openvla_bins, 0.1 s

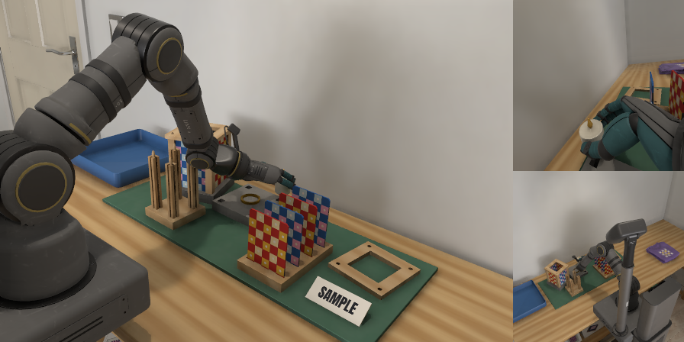R 62 21 1085, 46 26 85, 82 26 -52, 33, tips 13 16 105, 17 61 106, 3 61 105. Base. Camera 559, 3 -91 -41

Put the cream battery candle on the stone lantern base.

118 127 127 128 115 122 56 128 128 128 128 128 128 128 128 128 128 128 128
